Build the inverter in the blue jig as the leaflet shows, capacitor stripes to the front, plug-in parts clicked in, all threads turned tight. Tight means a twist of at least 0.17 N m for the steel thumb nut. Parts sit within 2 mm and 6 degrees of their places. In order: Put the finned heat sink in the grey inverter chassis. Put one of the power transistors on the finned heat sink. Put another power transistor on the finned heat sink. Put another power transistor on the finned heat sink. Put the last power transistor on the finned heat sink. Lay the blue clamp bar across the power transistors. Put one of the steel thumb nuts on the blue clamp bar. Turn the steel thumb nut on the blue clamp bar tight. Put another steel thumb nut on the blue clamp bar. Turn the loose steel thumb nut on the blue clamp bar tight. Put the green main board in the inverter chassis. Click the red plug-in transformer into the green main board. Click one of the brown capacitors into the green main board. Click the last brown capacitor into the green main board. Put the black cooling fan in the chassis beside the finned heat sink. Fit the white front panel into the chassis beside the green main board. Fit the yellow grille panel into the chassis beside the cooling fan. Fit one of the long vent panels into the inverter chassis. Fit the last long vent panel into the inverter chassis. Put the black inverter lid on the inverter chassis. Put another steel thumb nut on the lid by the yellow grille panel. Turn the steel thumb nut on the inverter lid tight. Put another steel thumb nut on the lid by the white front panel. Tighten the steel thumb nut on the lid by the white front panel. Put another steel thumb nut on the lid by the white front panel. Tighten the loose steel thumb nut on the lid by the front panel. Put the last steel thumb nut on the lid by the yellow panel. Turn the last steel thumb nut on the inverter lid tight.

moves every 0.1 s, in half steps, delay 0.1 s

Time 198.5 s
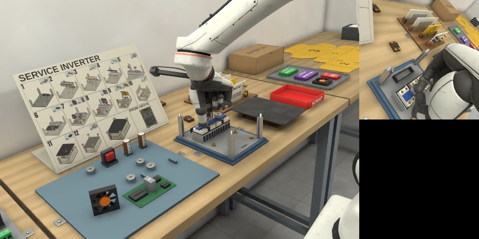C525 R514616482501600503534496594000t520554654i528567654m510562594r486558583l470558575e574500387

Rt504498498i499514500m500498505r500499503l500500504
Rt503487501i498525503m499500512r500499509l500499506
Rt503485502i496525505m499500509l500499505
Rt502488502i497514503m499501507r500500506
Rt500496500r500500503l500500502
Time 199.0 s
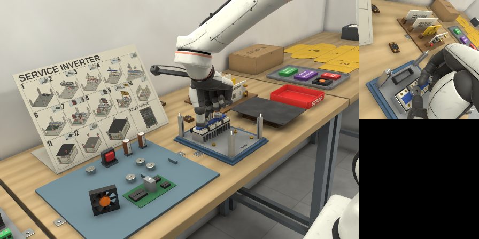C525 R515615483501600503534496594014t524541655i526592657m509561604r486557591l469557581e574500387

Rt500501500i499500500r500500502l500500502
R502500499i499499500
R504500505t500502500l501499501
R503500510500502500500l501499501
hold
hold
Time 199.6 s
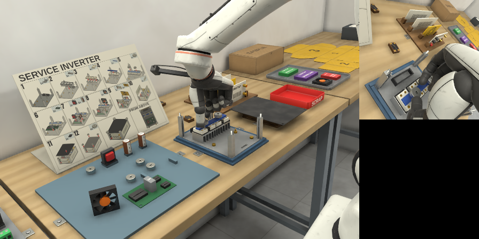C525 R515616484501600503535497594015t524541655i525593657m508561605r486557594l470556584e573501388

Rt500501500
hold
Rt500502500i500497500
Rt500504500i500495500
hold
Rt500499500i500495500
Ri500495500
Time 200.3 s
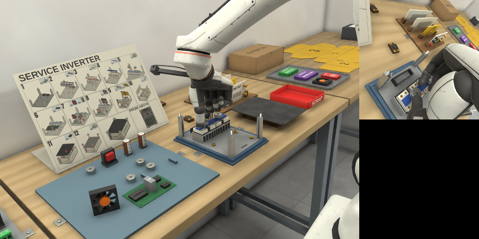C525 R515616484501600503535497594011t524543655i525589657m508561605r486557594l470556584e573501388

Ri500495499
Ri501495499
Ri501495499
Ri501495500
Ri500496500
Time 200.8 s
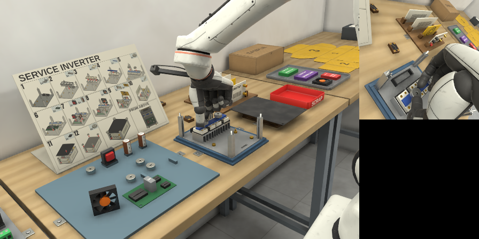C525 R515616484501600503535497594009t524542655i526583657m509561605r486557594l470556584e573501388

Ri500496500
Rt501505499i501498498m500501499r500500499
Rt501514495i502490493m500501497r500500497l500500497
Rt503522491i504483488m500500495r500500496l501500496
R500500500500506500500t503527487i505476484r500500496
R498500499500534500500m500500495r500500496l501501496
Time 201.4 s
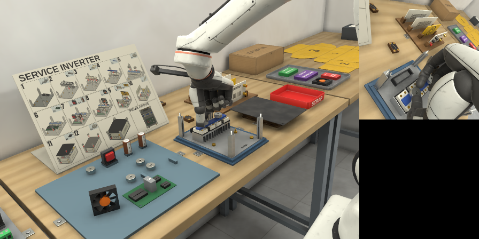C525 R515616484501600503536497593007t525544655i532581657m509562601r486557591l470556581e573501388

R496500495500562500500t503528487i498475484m501500496r500500496
R500502494498576499500m501500496r500500496l501501497
R500502494498578499500m500500496r500501496l500501497
R497502497499580498500m500500496r500501496l500501497
R496502495500572500500t510527486m500500496r499501496l500501497
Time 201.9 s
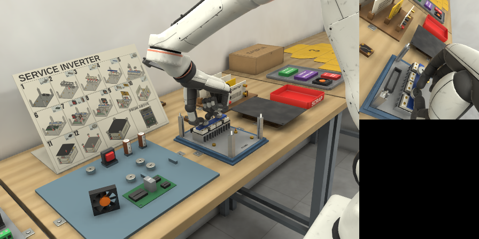C525 R515615483503600502582497557006t518545655i526582657m509562595r486557585l470557576e561506397

R496502495498542501500m500500496r499501497l500501497
hold
Rt514526486i505475484m500502498r500502498l500501498
hold
R498502494500514500500
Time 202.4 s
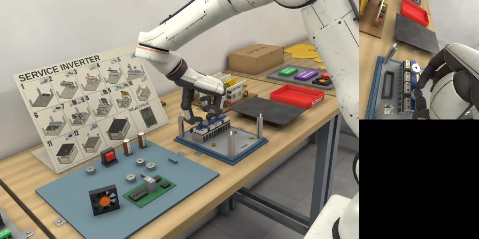C525 R514615483503600501594497535006t516545655i526582657m509563590r486559581l469559572e554511403

R498502494500554500500t514527486m500501499r499502499
R496502495500582500500
R494502495500560500500
Rt515527486i505475485
R495502497498506501500
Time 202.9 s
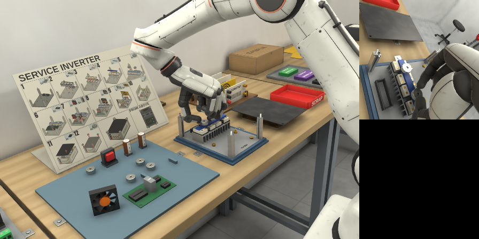C525 R514615483504600500600496494007t517545655i526582658m509564589r485561580l469559572e549518411

hold
R495502497
Rt511519491i503482490
Rt503506498i500494498
Rt499499500i499500500
Rt498498500i497502500
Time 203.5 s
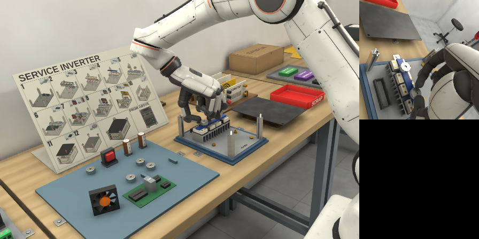C525 R514615482504600499600496493006t520546656i530582658m509564589r485561580l469559572e548519412

Rt499496500i499502500
Rt499496500i499502500
Rt501494499i499507499m500499503r500499502l500499502
Rt504494499i498511498m500498509r501496505l500498505
Rt505497500m500497511r500497509l501497508
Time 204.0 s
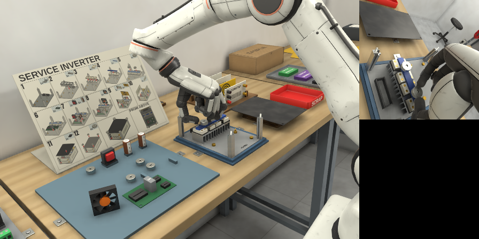C525 R513616482504600499600496492012t517542655i526587658m509564589r485561580l469559572e548519412

Rt504500500i498503499m500498510r500499506l501499506
R501494498t503502500i499499500m500500507r500500504l501500503
R500478494500498500500m499501505r500500503l501500502
R495466483500494500500r500500503l500500502
R484468465500486500500r500500503l500500502
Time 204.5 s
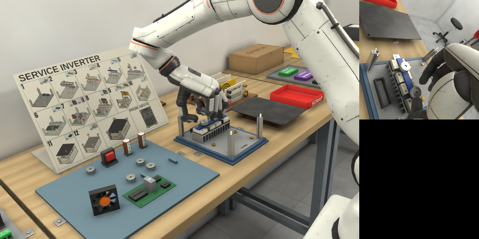C525 R513614482504600499600496493017t523540655i524594656m509562604r486558589l469557580e548518412

R475476451500482500500m500500501r500500503l500500502
R476486453500484500500r500500503l501500502
R481492464500486500500
R489496476500490500500r500500501l501499501
R496496485l500499501
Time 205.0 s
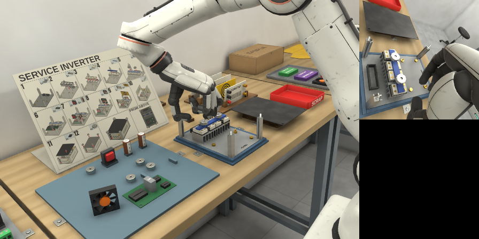C525 R507609471504600500600496507016t524540655i524594656m509562605r486558593l470556583e550513403

R500498492501498502500
R501498498
R502498499498500501500
hold
hold
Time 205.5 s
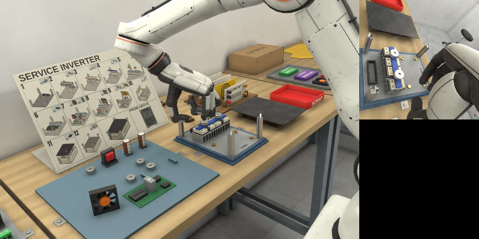C525 R506608469503600500600497509016t524540655i524594656m509562605r486557594l469555584e550513402

Ri500500501
Rt501495506i500506509m500500508
Rt500479518i500523519m498509535
Rt500462522i504541520m497542563
Rt500454514i505541511m495574561
Rt499466504i508529502m499566537
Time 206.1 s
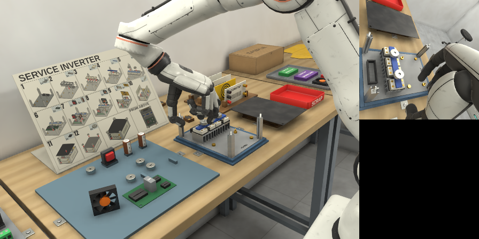C525 R506608469503600499600497509053t524520672i524618676m507570642r486557594l469555584e550513402

Rt498482499i507512499m504544509
Rt497493498i505506499m505523500
hold
hold
R491490477500492500500t500504501i500498500m500497500
